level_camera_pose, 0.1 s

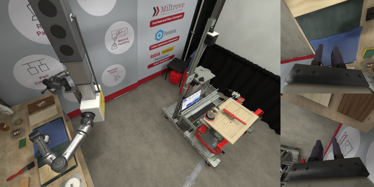R -1023 1241 1066, 0 100 0, -90 0 44, 29. L -844 1241 456, 0 100 0, -99 0 -15, 27. Base. Camera 1428, 1 76 65, 100 -1 0
R244810516500600500410500544029 L289810364500600500401500485027 B500500500

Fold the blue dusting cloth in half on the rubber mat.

R244810517500600500410500544029 B525512536
